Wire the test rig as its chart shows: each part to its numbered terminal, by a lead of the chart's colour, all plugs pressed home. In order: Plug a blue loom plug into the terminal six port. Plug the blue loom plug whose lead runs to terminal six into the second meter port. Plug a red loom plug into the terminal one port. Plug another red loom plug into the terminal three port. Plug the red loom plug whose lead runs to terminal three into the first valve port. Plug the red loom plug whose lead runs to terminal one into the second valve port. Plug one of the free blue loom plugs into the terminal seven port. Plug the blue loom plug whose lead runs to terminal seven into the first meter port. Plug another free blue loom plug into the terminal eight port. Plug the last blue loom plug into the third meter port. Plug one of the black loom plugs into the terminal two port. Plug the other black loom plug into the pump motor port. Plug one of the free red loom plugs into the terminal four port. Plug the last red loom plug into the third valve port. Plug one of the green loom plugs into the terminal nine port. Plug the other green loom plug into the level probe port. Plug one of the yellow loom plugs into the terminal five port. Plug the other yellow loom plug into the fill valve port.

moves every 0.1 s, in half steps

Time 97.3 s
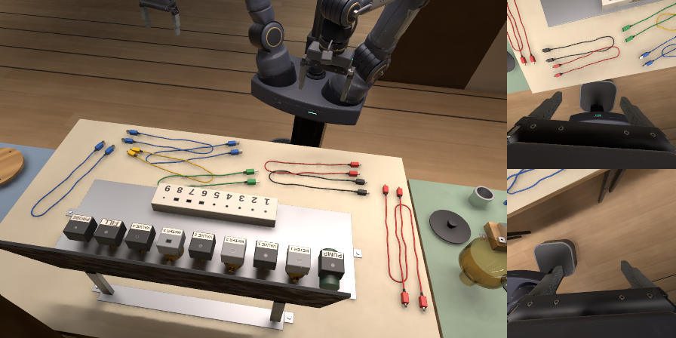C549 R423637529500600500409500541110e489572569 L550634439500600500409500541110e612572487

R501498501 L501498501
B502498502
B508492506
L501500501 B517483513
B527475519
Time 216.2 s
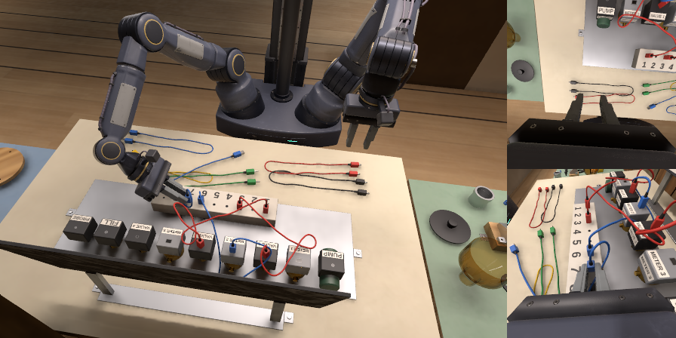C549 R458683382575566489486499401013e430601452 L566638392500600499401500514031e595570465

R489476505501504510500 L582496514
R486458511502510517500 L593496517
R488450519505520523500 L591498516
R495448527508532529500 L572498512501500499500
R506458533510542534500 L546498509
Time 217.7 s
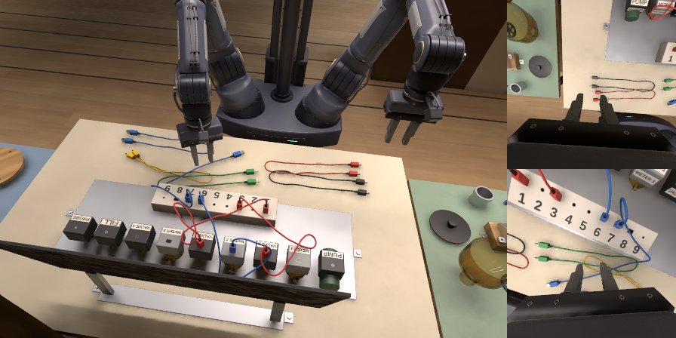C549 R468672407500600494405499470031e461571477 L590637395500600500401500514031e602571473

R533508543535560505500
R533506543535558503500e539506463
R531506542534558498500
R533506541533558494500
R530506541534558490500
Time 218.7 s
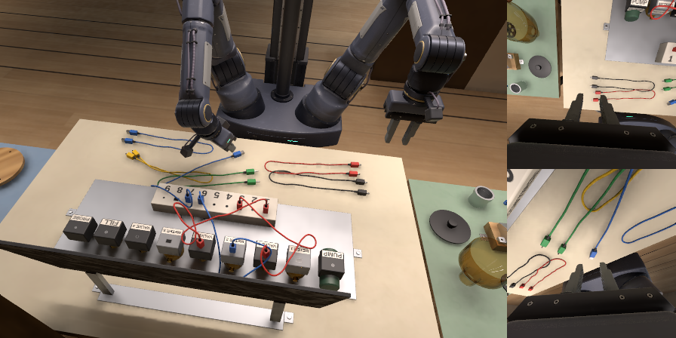C549 R485677428535585540426499567031e467575463 L590637395500600500401500514031e602571473

R528526542519552477500
R524526538513544479500
R519520526510530485500
R511512517505518490500
R507508510503510494500
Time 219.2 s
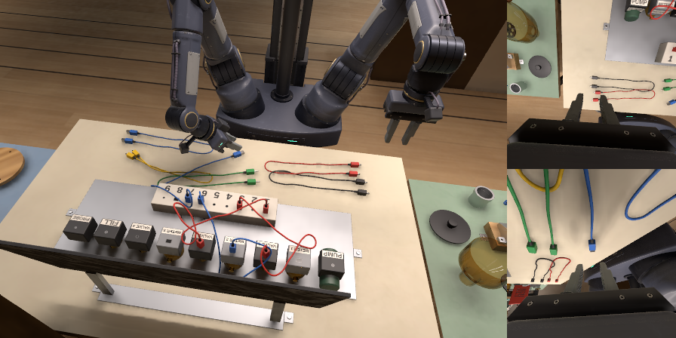C549 R490682435560573534451499587031e462577462 L590637395500600500401500514031e602571473

R503504506
hold
R500500503499500499500
hold
hold
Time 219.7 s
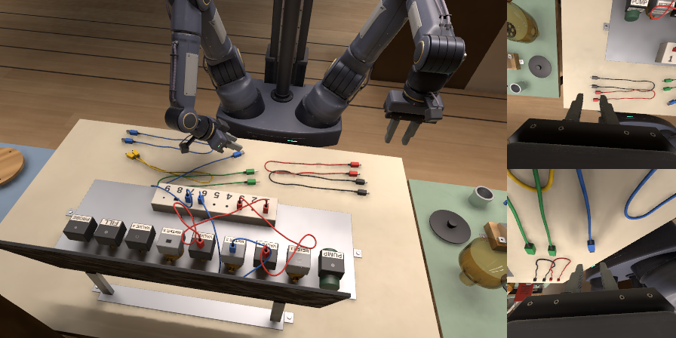C549 R491683436562571532454499589031e461577462 L590637395500600500401500514031e602571473

hold
R497512503
R496526504499498501500
R497540506
R498546504499498501500
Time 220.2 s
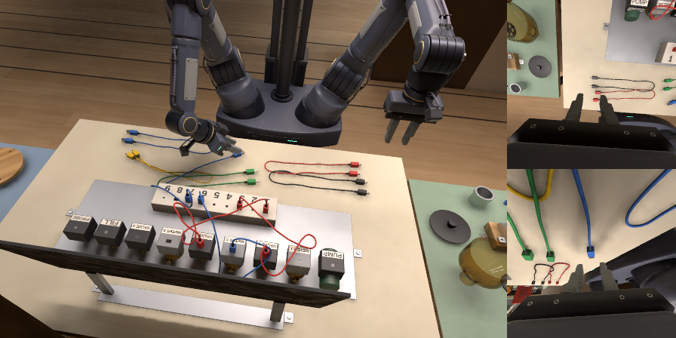C549 R490688437562572533454500589031e461579458 L590637395500600500401500514031e602571473

R497540503
R497526503
hold
hold
hold
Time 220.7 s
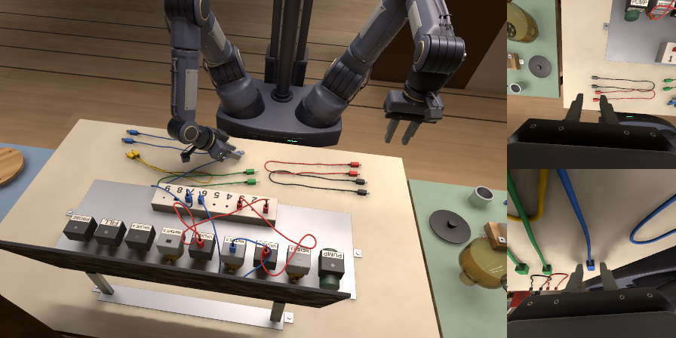C549 R490694437561572533453500588031e461582453 L590637395500600500401500514031e602571473

R501500501500500500469
hold
hold
hold
hold
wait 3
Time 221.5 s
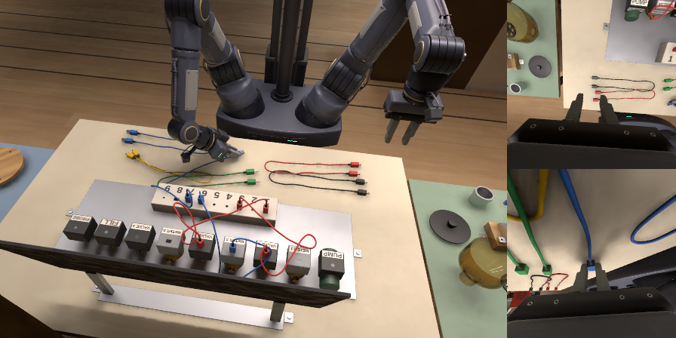C549 R490694437561572533453500588014e461582453 L590637395500600500401500514031e602571473

R499488499497498506500
R500472494495496510500
R502450490490492515500e525464550
R502428482487488521500
R501404472482482528500
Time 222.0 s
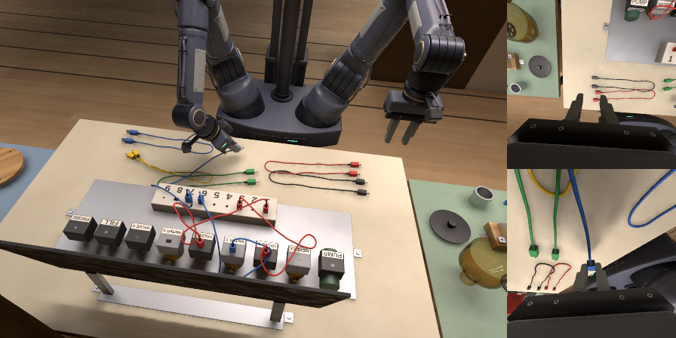C549 R490682434549582530447500585014e465575463 L590637395500600500401500514031e602570473

R498388463481480532500
R497378456478480532500
R496372452476478533500
R494370450475478532500
R494370450474478530500
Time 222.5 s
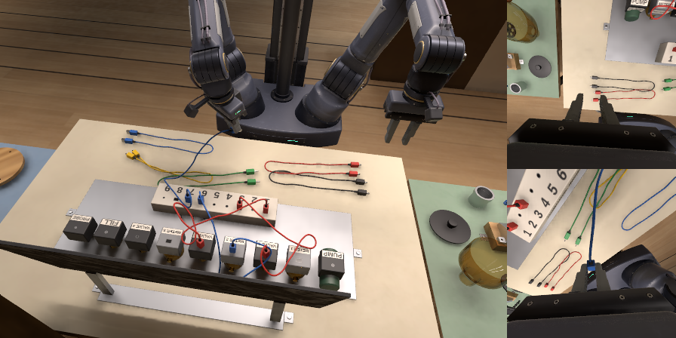C549 R489651422519597517432500574014e466569483 L590637395500600500401500514031e602570473

R493368449471478530500
R493372449471478530500
R495372447471478527500
R495372447469478526500
R493370446467478526500
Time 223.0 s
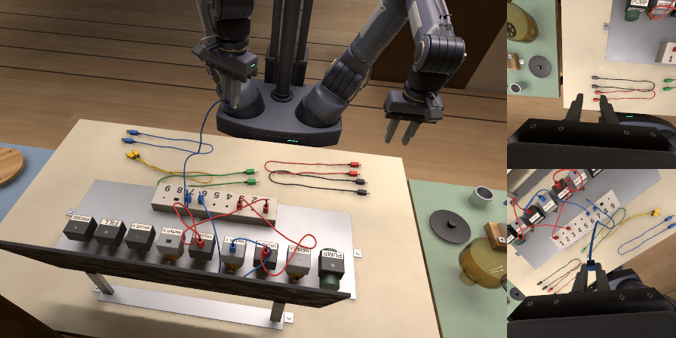C549 R488617408494599492420500560014e468568487 L590637395500600500401500514031e602570473

R492370447465476524500
R493372446465476524500
R493372446465478522500e533500485
R495380445464478520500e536502483
R496390440464478517500e530502480
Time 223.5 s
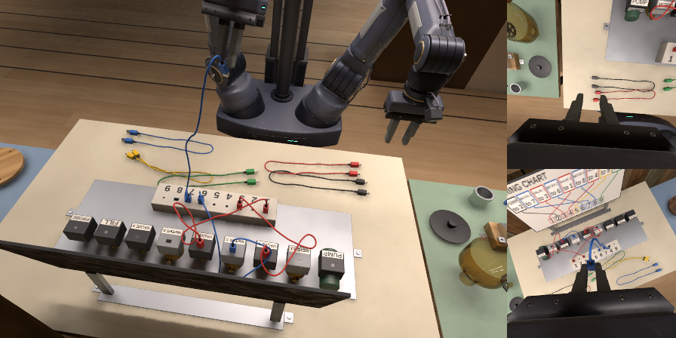C549 R486585394481589460410500543014e474568485 L590637395500600500401500514031e602570473

R499428432468480516500
R505468424473482512500
R511520413478484509500
R519558406483486505500
R523586399486486505500
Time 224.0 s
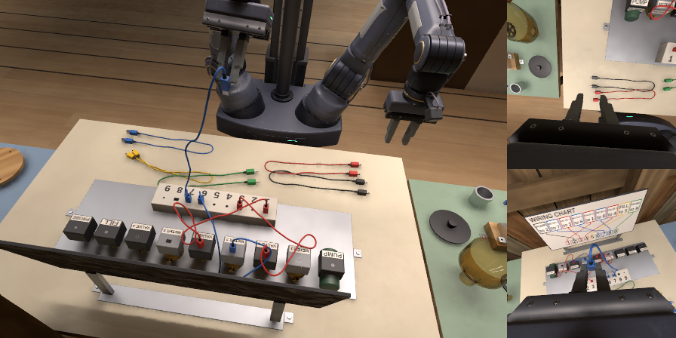C549 R489585373481578440405500530014e479569478 L590637395500600500401500514031e602570473

R526598396487486504500
R524602397489488502500
R524602400489488502500
R526602402489488502500
R529606402489488502500
